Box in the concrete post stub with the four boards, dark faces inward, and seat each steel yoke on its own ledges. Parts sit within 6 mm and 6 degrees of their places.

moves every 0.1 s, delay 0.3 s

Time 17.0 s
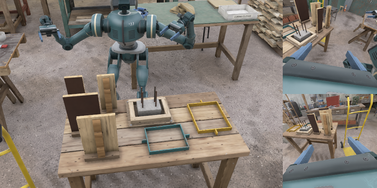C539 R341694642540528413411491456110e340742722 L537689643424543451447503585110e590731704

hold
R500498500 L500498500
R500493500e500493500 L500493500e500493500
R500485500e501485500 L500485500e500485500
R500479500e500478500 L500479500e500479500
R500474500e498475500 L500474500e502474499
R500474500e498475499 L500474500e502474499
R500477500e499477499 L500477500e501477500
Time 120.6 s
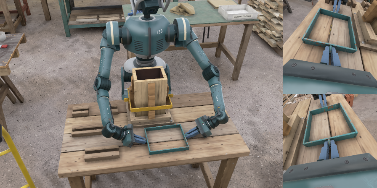C539 R504763478584553515518499402008e440715541 L557763487415552488486499599008e602711565

R500457495e489496500 L500457495
R500450491 L499449491
R498448488 L498447487
R497446487 L496446486
R495445490 L494445489
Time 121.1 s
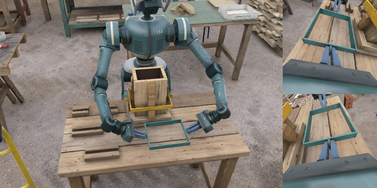C539 R504753477583553514517499402008e436714541 L557752486416552489486499599008e607708567

R494445498 L493445497
R494445505 L492444504499499502500
R494446513 L491446511
R494448517 L491447515
R494448521 L490447519
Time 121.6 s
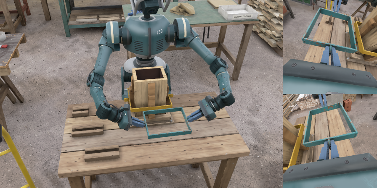C539 R502725472583554514517499401008e432705536 L555725481416553489487499599008e610698563

R494450524e487495503 L490448522
R494451526 L490449523
R495452527 L490450524
R495452528 L489451526500499503500
R495453529 L488451527
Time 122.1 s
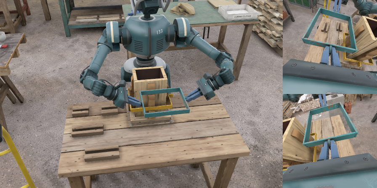C539 R497696482583554513516499401008e423700537 L551696491416554489487499599008e618690566

R495454531 L488452528
R495455532500500498500 L488452529
R495456534 L487454531
R495457535 L487454533500499504500e508482507
R495459538 L486457535
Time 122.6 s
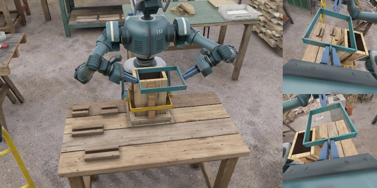C539 R493672496583554513516499401008e416694537 L547672505417554489487499599008e623681569

R495463539 L485461536
R495474538 L485471535
R496486536e492501505 L485484533500500503500
R497505531 L486503527
R498523525 L487521522
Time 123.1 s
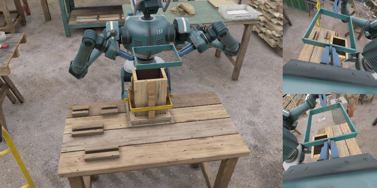C539 R488654513583554513515499401008e411686537 L543654522417555490487499599008e627672572

R500539519 L488537516
R501548514 L489547511
R502553510500499500500 L490552507
R502553508 L490552506
R502545508 L490544505500499501500
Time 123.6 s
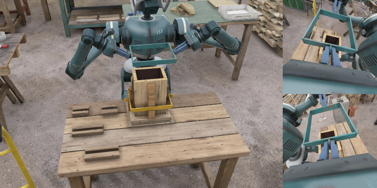C539 R483661528584553512515499401008e403693545 L538661536416554490488499599008e631674580

R502535508 L490534505
R502519509 L490519506
R503507510 L491507507
R504501508 L492500505
hold
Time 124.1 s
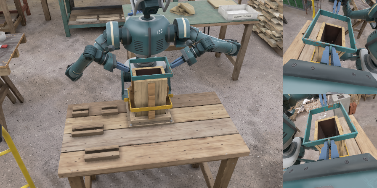C539 R480683531584553512515499401008e396707561 L536683540416553490488499599008e635682591

hold
hold
R507506501500499500500 L495507498
R507513500 L495515498500499502500
R507519500500499500500 L495521498
R507521500 L495522498
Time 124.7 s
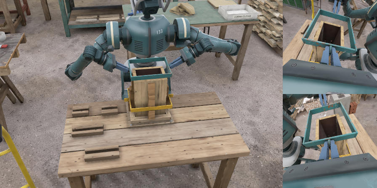C539 R479684533584553512515499401008e394707563 L535683542416553490488499599008e635682593

R506521501 L495521499
R506520502e504513510 L495520499
R506523502 L495523499e500504503
R506526501 L495527499
R506528501 L495528499
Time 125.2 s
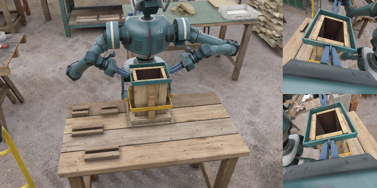C539 R480692533583554513515499401008e394711568 L535693542415552490488499599008e636685596

R505527502 L495527499
R505523502 L495523499500499500500
R505517502 L495517499
R506512501 L495512499
R506509501 L496510499
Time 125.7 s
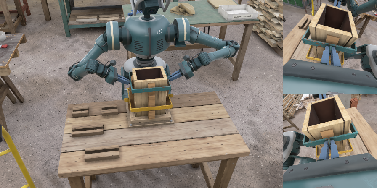C539 R480704532583554513515499401008e394716575 L535704541415552490488499599008e636687599

L495506500
R505504502
hold
hold
R506504501500499500524 L495506499500499501524
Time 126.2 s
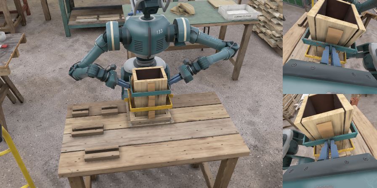C539 R480711533583554512515499401008e395718578 L535710541415552490488499599008e636689600

hold
R504504500 L497504499500499500500
hold
hold
hold
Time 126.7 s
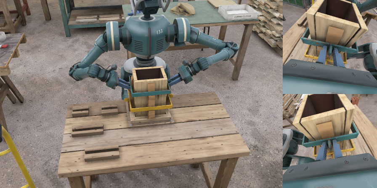C539 R481711533583555513516499401020e395718578 L535712541415551489487499599021e636690600

R502500500 L498501500
R497495500 L502497500
R491489499 L507492500
R482482497 L514486501
R476476496 L520481501
R471472496 L525480495501502499500
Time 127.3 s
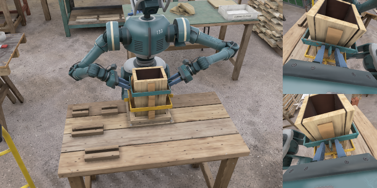C539 R480710533583554513516499401032e395718578 L535710542415551489487499599032e636689600

R469472496500500499528 L527480488501504499528
R474478496 L526480484501502500500
R482485497 L524481484500499501500
R491492499 L520486487500497501500
L514490491499497500500
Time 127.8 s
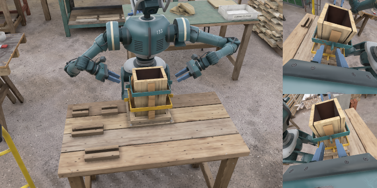C539 R466697531584554513516499401040e389711577 L547700539415552492490499599042e638684604

L507495495
hold
hold
hold
hold
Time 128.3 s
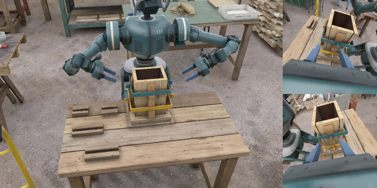C539 R463694530584553513516499401060e388708577 L554695534415552489486499599060e638681604

hold
hold
hold
hold
hold
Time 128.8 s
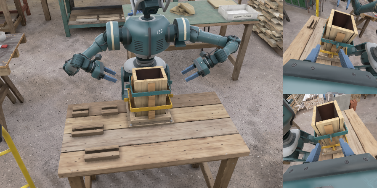C539 R463694530584553513516499401060e388708577 L554695534415552489486499599060e638681604

hold
hold
hold
hold
hold
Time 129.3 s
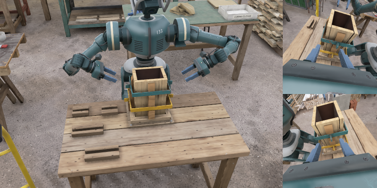C539 R463694530584553513516499401060e388708577 L554695534415552489487499599060e638682604

done
